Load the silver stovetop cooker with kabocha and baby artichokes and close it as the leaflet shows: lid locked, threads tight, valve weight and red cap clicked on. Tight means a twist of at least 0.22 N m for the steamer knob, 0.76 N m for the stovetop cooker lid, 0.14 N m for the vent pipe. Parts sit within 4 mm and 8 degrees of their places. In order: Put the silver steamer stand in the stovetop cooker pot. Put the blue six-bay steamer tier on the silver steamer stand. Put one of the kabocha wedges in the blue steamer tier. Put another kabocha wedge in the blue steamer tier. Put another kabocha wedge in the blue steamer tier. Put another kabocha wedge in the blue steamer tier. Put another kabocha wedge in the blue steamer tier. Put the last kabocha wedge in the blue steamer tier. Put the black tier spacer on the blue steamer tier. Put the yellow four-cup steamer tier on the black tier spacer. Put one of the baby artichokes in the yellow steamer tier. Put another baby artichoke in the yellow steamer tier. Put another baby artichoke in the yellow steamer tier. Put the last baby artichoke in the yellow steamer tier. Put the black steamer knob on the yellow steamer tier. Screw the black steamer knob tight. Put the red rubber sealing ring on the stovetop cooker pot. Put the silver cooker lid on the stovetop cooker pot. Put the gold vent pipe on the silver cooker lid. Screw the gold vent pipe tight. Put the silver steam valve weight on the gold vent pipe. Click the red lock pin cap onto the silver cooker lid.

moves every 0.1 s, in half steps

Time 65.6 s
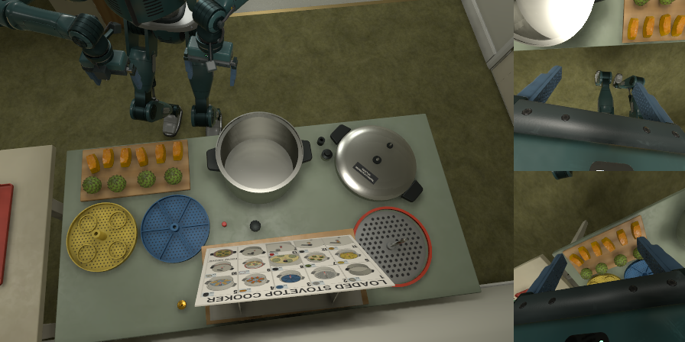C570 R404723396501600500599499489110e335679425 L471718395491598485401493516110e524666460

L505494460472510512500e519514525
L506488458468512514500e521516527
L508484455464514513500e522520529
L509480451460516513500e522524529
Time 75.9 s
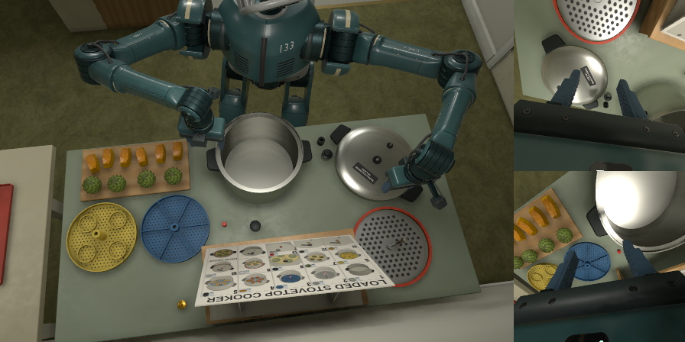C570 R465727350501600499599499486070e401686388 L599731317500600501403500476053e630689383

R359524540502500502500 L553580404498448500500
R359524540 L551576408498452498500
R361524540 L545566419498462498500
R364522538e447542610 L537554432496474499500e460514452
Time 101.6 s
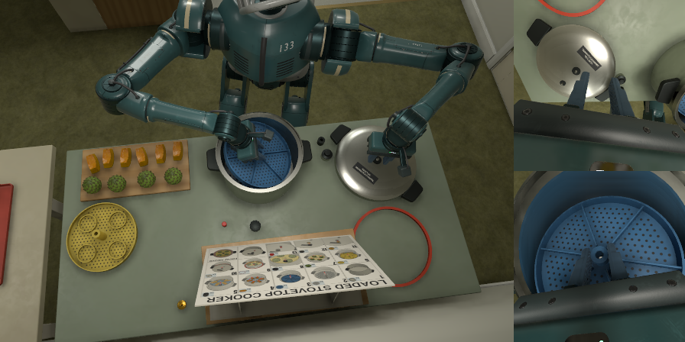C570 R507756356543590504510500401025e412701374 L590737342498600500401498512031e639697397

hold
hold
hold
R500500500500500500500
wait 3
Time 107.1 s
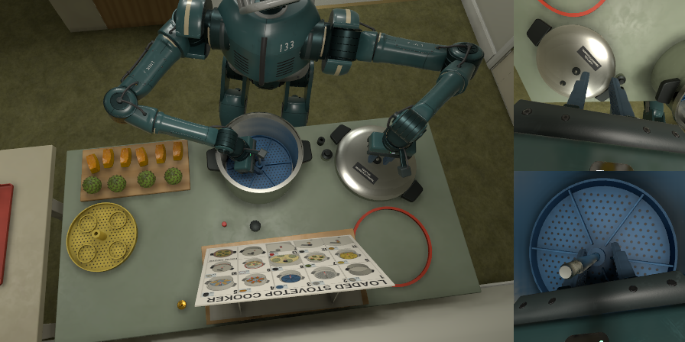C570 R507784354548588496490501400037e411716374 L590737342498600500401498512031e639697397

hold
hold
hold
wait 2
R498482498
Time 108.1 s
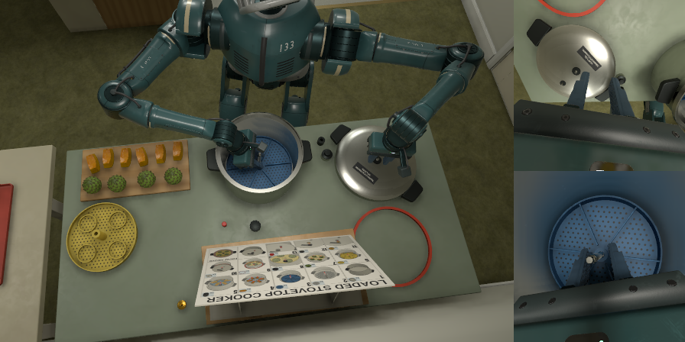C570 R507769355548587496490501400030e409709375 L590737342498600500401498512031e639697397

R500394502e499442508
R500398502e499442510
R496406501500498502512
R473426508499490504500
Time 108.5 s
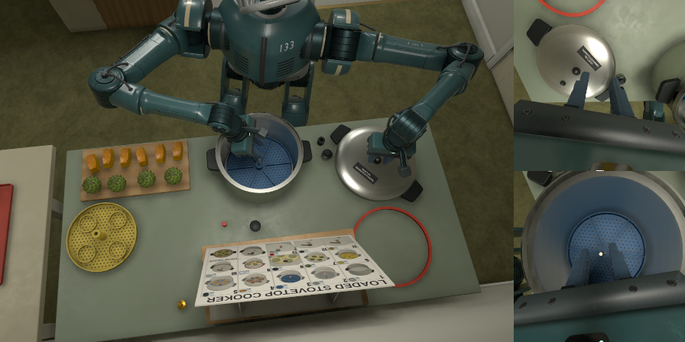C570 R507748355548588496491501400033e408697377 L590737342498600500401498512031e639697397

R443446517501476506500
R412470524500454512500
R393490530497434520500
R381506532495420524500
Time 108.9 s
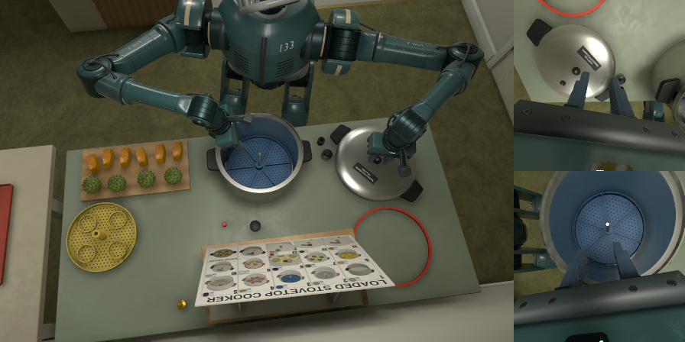C570 R490740360539592508521500402042e400697384 L590737342498600500401498512031e639697397

R373516531491412525500
R371526529487408522500e460512545
R371536529483406520500e454516556
R373544527479404517500e450524568
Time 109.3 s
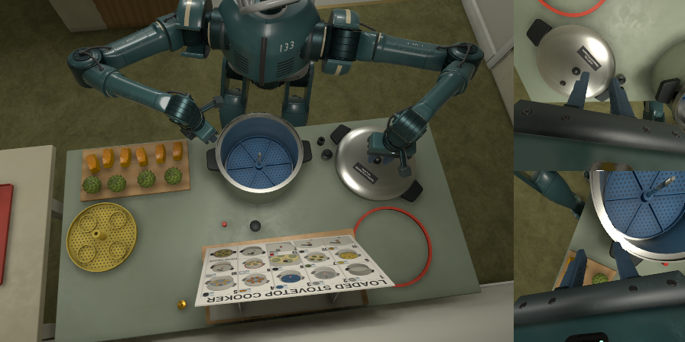C570 R464744367515597517576499435042e391700395 L590737342498600500401498512031e639697397

R378554524478406515500e449532580
R391562518478412511500e452532588
R409568514479424507500
R434574511483444504500
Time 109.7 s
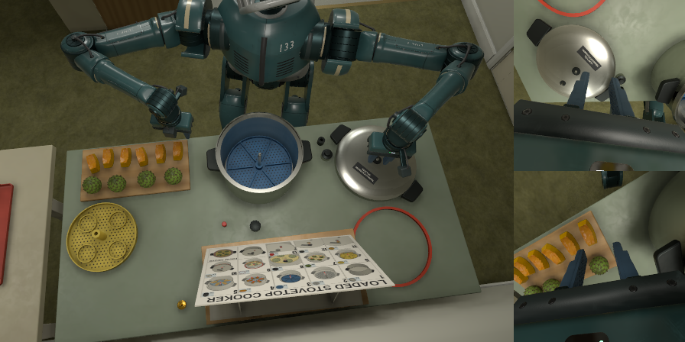C570 R441757371501600505600500493042e380707413 L590737342498600500401498512031e639697397

R457572508490462503500
R477558505496480501500
R490540501498492500500
R496520499
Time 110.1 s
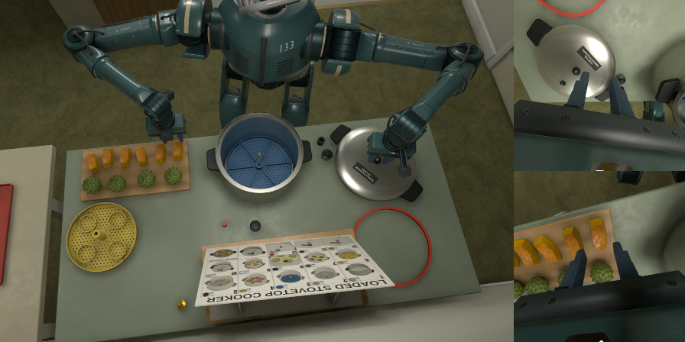C570 R435769372500600500599500511042e378711421 L590737342498600500401498512031e639697397

hold
hold
R500516502500510500500
R499534504500518500500
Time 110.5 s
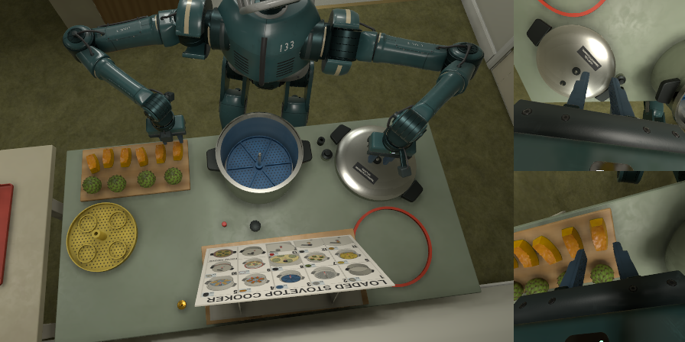C570 R434771372500600499600500509042e378712421 L590737342498600500401498512031e639697397

R499556504500516500500
R498568502500510500500
R500560502
R500542500
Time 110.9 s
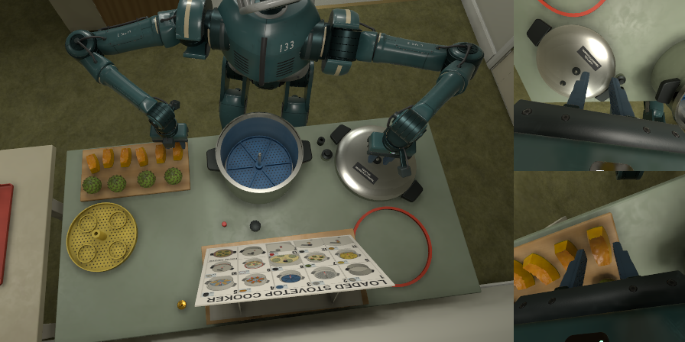C570 R434784373500600500600500500042e378716421 L590737342498600500401498512031e639697397

R500526500
R500516500
hold
hold
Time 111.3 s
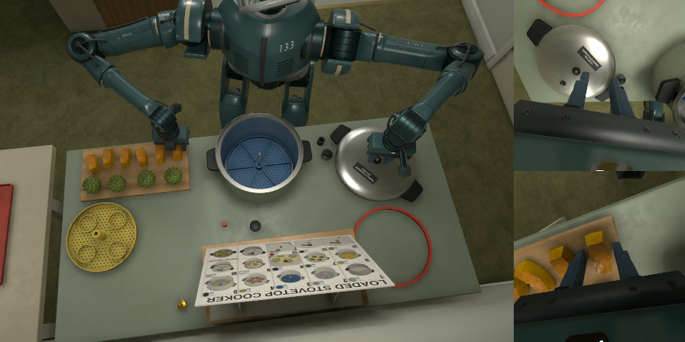C570 R434788373500600500600500500042e378717420 L590737342498600500401498512031e639697397

R500500500500500500479
hold
hold
hold
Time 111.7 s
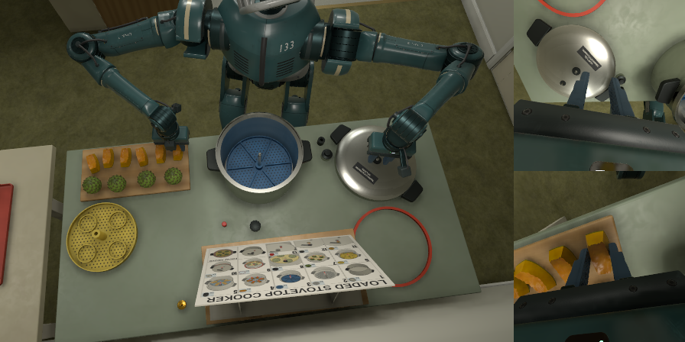C570 R434788373500600500600500500030e378717420 L590737342498600500401498512031e639697397

hold
hold
R500478500
R500452500
R506420499500498500500
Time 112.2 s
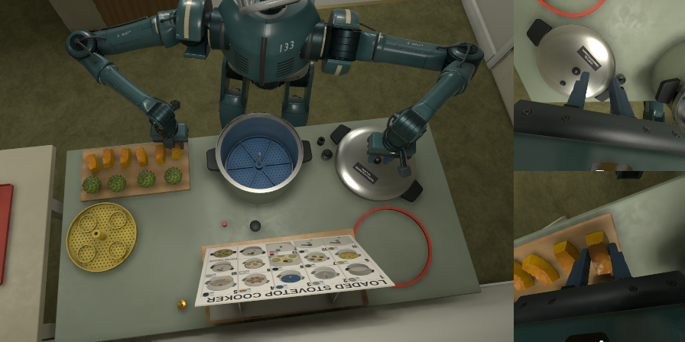C570 R434781373500600500600500500030e378716421 L590737342498600500401498512031e639697397

R515396496500492500500e499468490
R534384490500480500500e509462467
R552386487502470500500e520456438
R573396480502462500500e534454412
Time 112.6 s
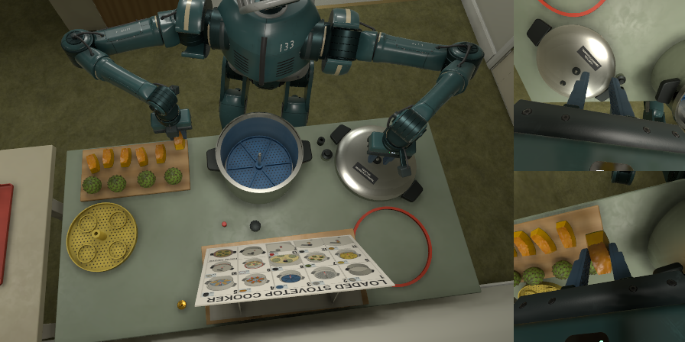C570 R443757371500600499599500517030e380708415 L590737342498600500401498512031e639697397

R590406474502456500500
R605420472500452500500
R613432471500452500500
R619444468500452500500
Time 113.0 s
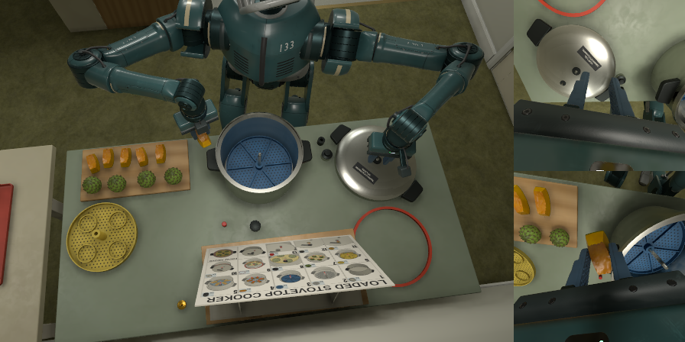C570 R465741364499600500587501549030e393699392 L590737342498600500401499512031e639697397

R624452466500452500500e604458405
R626464466500454498500
R626472466500454498500
R628482463498454498500
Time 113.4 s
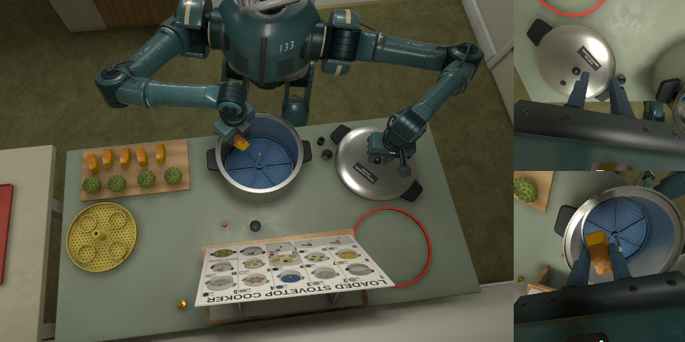C570 R491733357499600501565500576030e416692373 L590737342498600500401499512031e639697397

R628494463498454500500
R624512466498460500500e616500461
R609532468498470498500e600508473
R580558474498480498500
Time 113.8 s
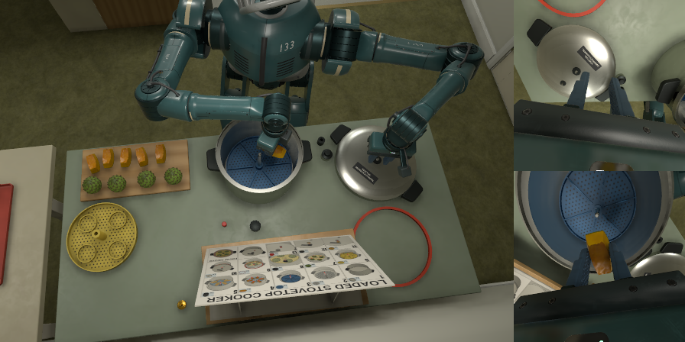C570 R516737351499600500543500590030e441692364 L590737342498600500401498512031e639697397

R547578482498490498500
R519588491
R504590497
R498588498500500500500
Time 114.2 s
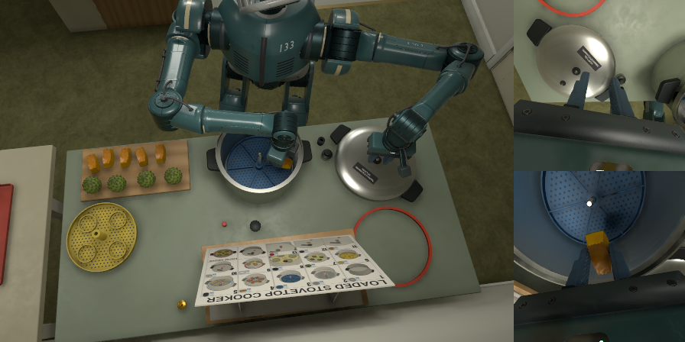C570 R520755349500600500541500591030e446701362 L590737342498600500401498512031e639697397

R498580498
R498564500
R500542500
R498520500
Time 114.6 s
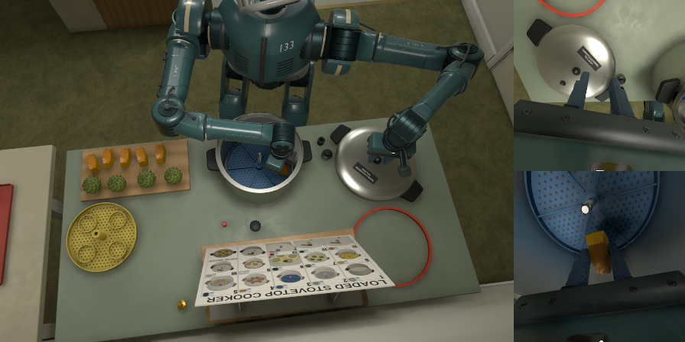C570 R520767349500600500541500591030e446708361 L590737342498600500401498512031e639697397

hold
R500500500
hold
R500502500
R500516502
R499534504
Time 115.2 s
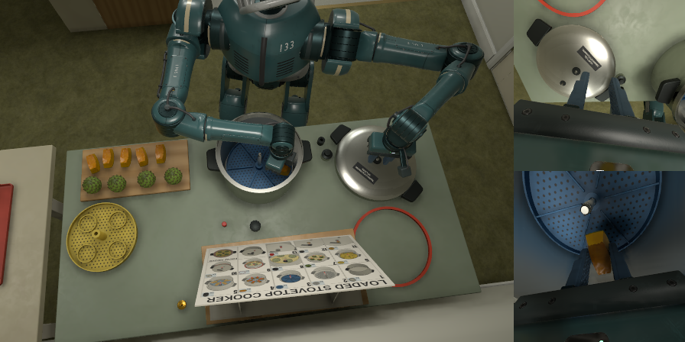C570 R520769349500600500541500591030e446709361 L590737342498600500401498512031e639697397

R501552504
R502560502
R500552500
R500536498
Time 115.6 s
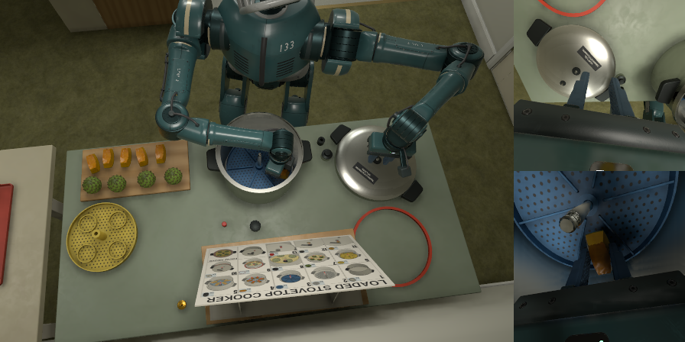C570 R520780349500600500541500591030e447715361 L590737342498600500401498512031e639697397

R500522500
R500512500
R500506500
R500502500500500498510
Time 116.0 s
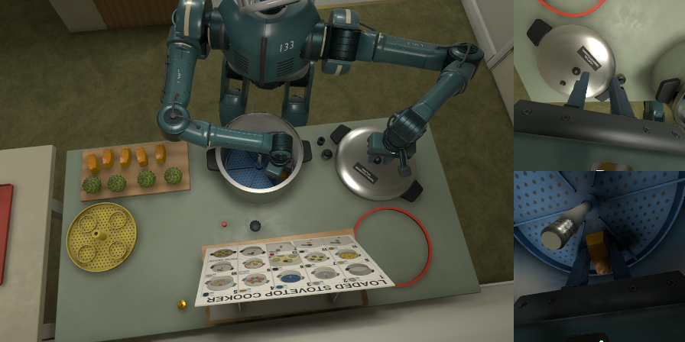C570 R520783349500600500541500591030e447716361 L590737342498600500401498512031e639697397

R500500500500500498508
R500500500500500500500
hold
hold
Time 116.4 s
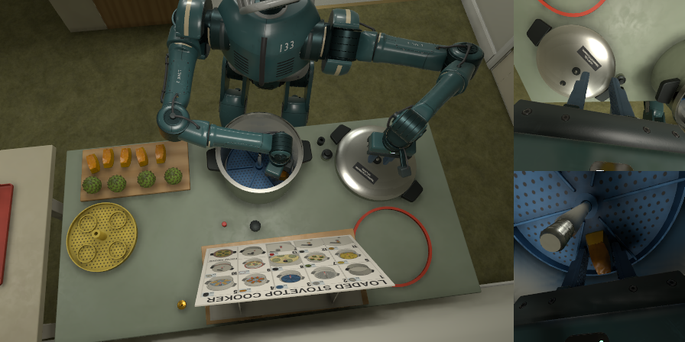C570 R520783349500600500541500591038e447717361 L590737342498600500401498512031e639697397

hold
R498478500
R498452500
R500422500
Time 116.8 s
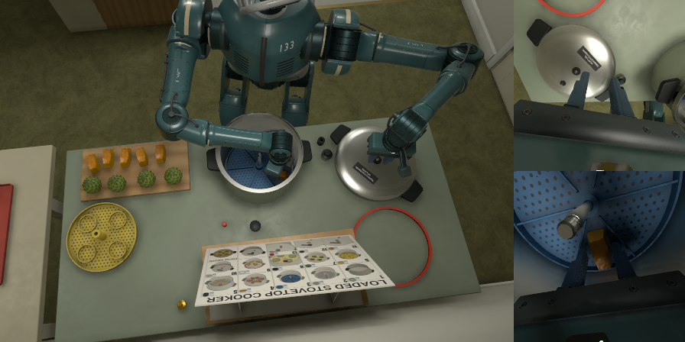C570 R520778349500600500541500591038e446714361 L590737342498600500401498512031e639697397

R500402500
R500392500
R498392500
R496392501
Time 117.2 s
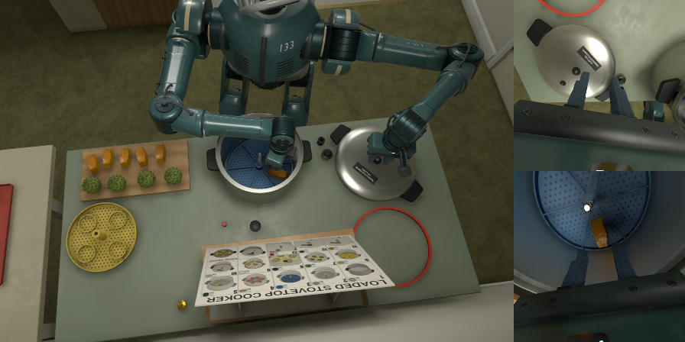C570 R520757349501600500541500591038e446703362 L590737342498600500401498512031e639697397

R486398502500502502504
R458416509500508502500
R425440514500516500500
R394468520500526500500e397482529
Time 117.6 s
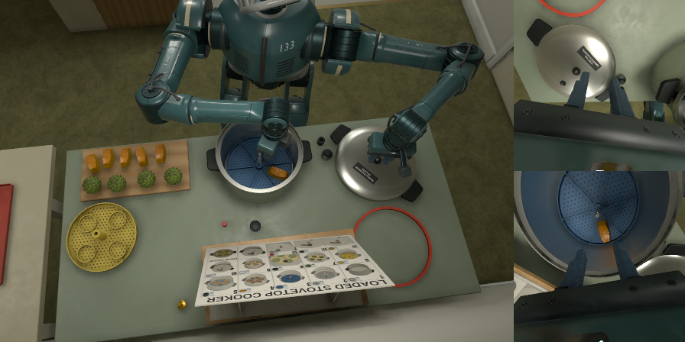C570 R512739351500600499546501589042e438694364 L590737342498600500401498512031e639697397

R373490525500536500500e380494540
R365510528502542500500e372510551
R365522526502544500500e374516564
R365532526502546500500
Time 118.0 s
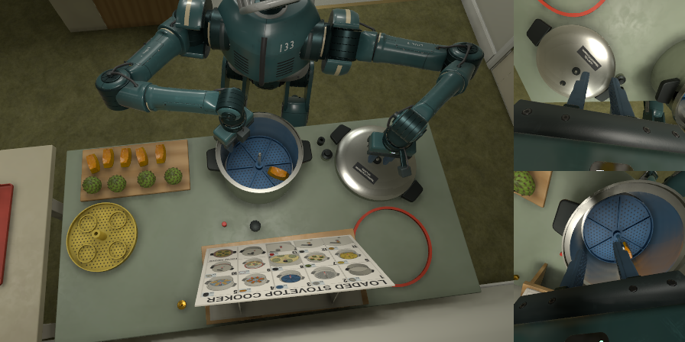C570 R484739357501600499569500573042e412695375 L590737342498600500401498512031e639697397

R365536526502546500500
R367542526502546500500
R369546527500544502500
R371550527500544502500
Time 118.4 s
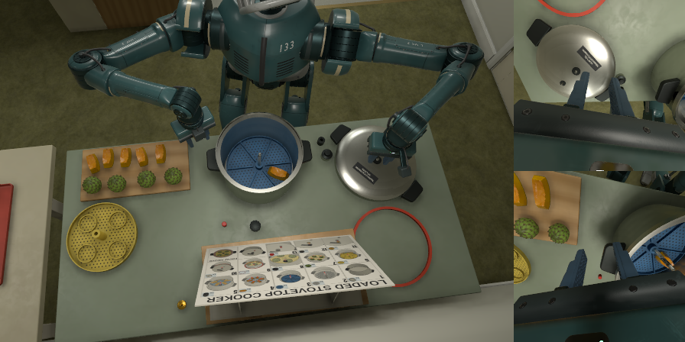C570 R456747362501600499589500546042e389702396 L590737342498600500401498512031e639697397

R375552526502544500500
R378556524502542500500
R386560523500536502500
R402560521500526502500
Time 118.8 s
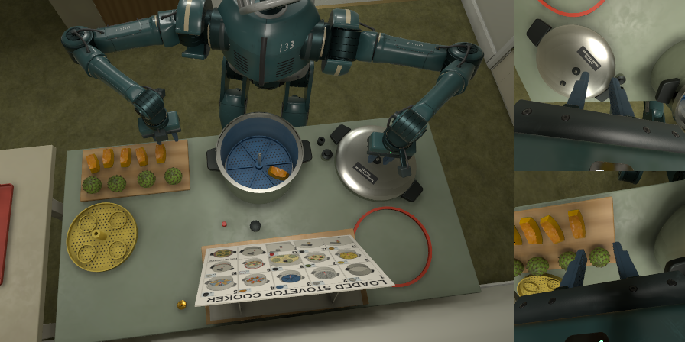C570 R431759367501600499598500518042e378710421 L590737342498600500401498512031e639697397

R423558516500516500500
R455548508500508500500
R477536505
R492520501
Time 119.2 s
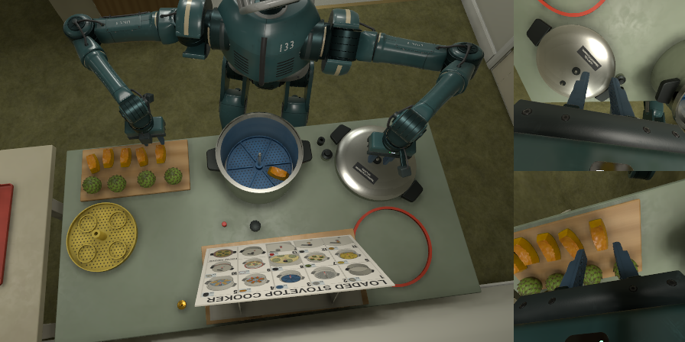C570 R419769370501600499600499510042e376712432 L590737342498600500401498512031e639697397

hold
hold
hold
R502518500
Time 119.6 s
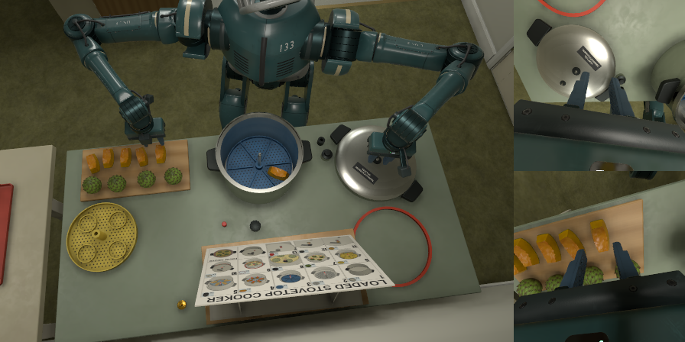C570 R419770370500600499600500510042e376712432 L590737342498600500401498512031e639697397

R502538500500498502500
R502558500
R502564498500498500500e500506488
R500556500
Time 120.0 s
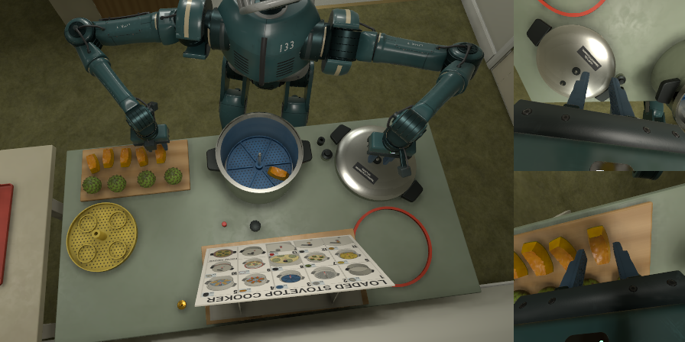C570 R419783370500600500599500511042e377714430 L590737342498600500401498512031e639697397

R500538500
R500524500
R500514500
R500506500
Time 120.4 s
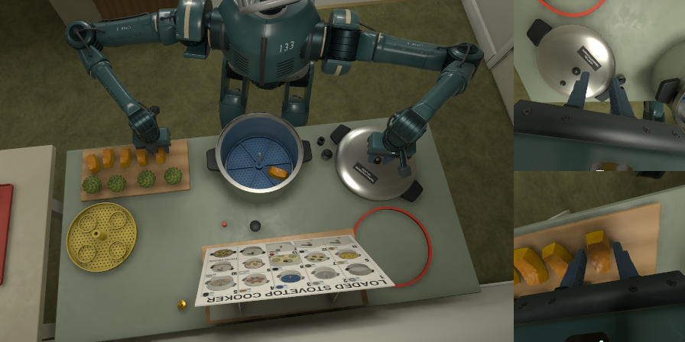C570 R419787370500600500599500511042e377715429 L590737342498600500401498512031e639697397

hold
hold
R500500500500500500479
hold
hold
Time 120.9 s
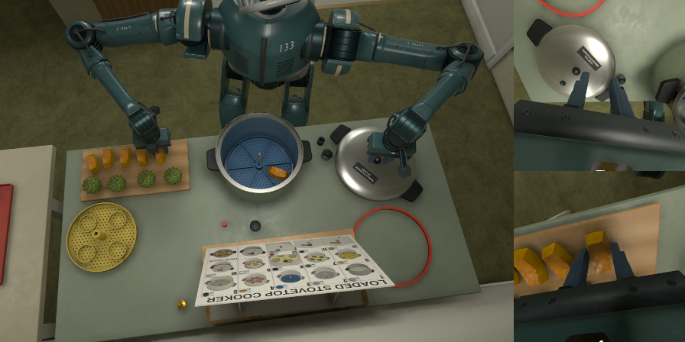C570 R419787370500600499599500511031e377715429 L590737342498600500401498512031e639697397

hold
hold
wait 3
R500478500
R500452500
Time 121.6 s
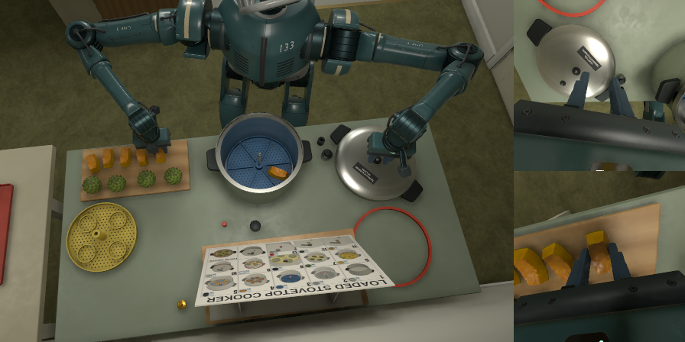C570 R419786370500600499599500511030e377715429 L590737342498600500401498512031e639697397

R508420499500508500500
R521398497500522500500
R545390494500548500500
R568394493502572500500
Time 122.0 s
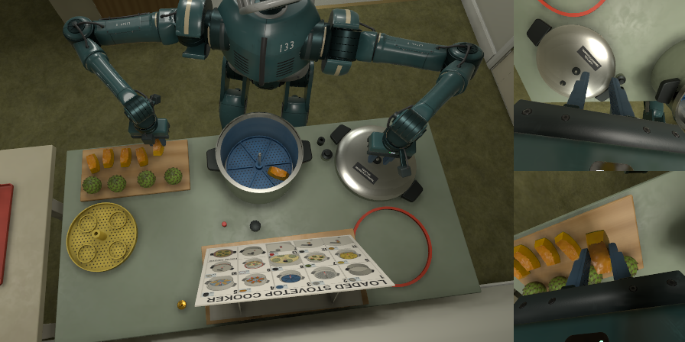C570 R424766369500600499600500494030e377711428 L590737342498600500401498512031e639697397

R584406491502586500500e517468420
R594418491500592500500e526458409
R600428489500596500500e537454402
R605436488500596500500e548454399
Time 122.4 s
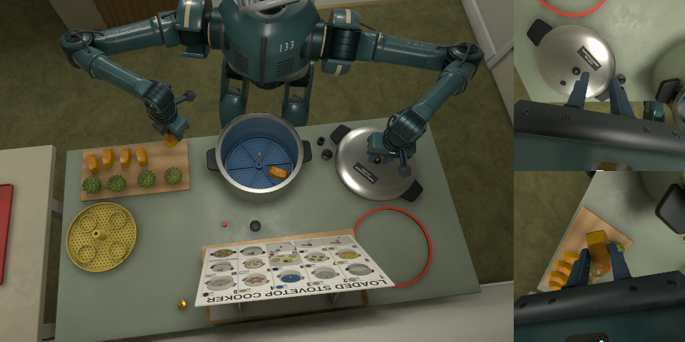C570 R443748367499600500575501434030e382703409 L590737342498600500401498512031e639697397

R609442486500596498500e559448403
R615448485498600498500e573442407
R619458488498600500500e582440414
R619468488498596500500e593442422
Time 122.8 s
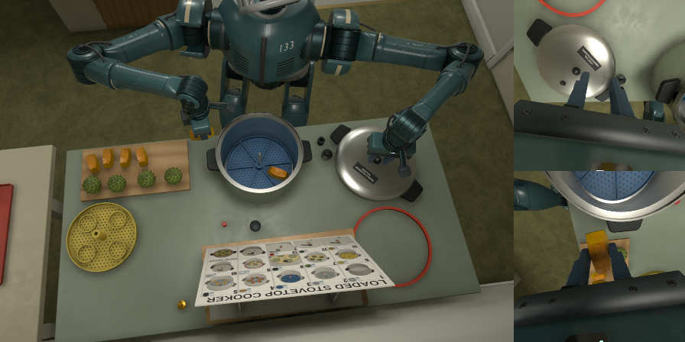C570 R467737364499600500514501401030e397691389 L590737342498600500401499512031e639697397

R611486487498584498500e589454435
R599508487498566498500e582472446
R574538490500544498500e562496458
R549564493500528498500
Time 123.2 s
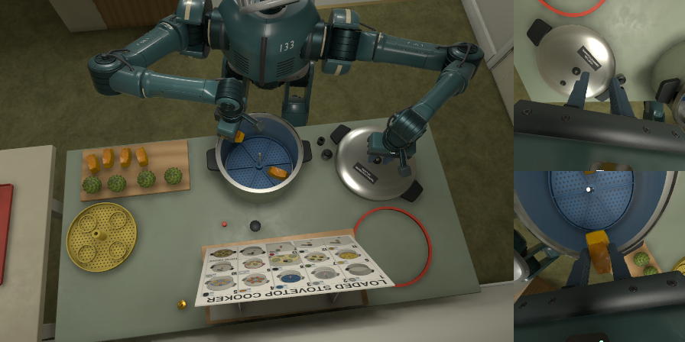C570 R488738362499600501465500406030e415685377 L590737342498600500401498512031e639697397

R525582497498514498500
R508588499
R500588500
R500584500
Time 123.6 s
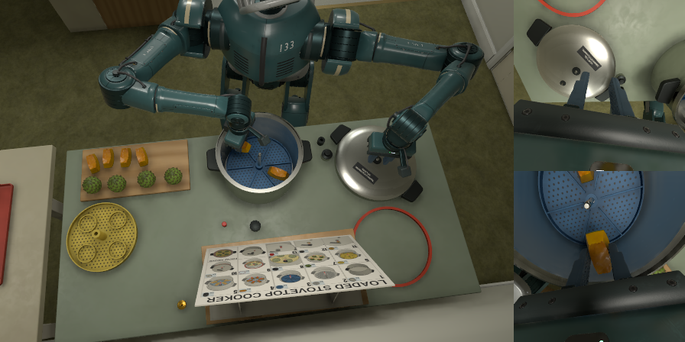C570 R491756362500600500459500409029e418693372 L590737342498600500401498512031e639697397

R500566500
R500546500
R500524500
R500508500
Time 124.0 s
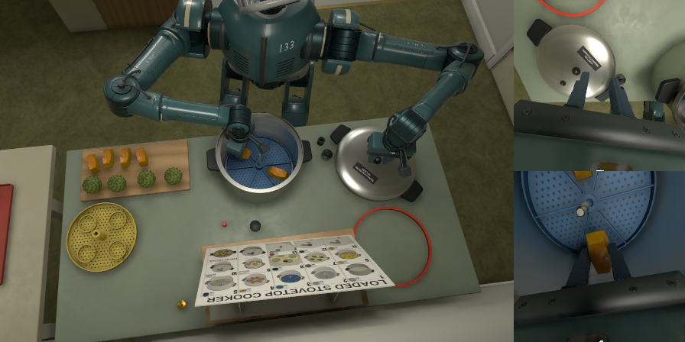C570 R491767361500600500460500409030e418698371 L590737342498600500401498512031e639697397

hold
hold
R500518502
R500536502e503512496
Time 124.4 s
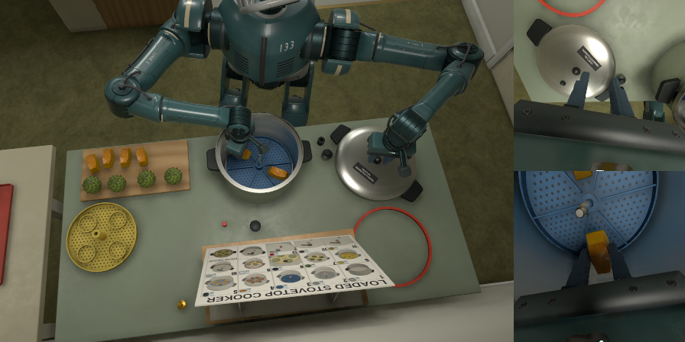C570 R491769362500600500460500409030e418699370 L590737342498600500401498512031e639697397

R500554500
R500560500
R500554500
R500538500
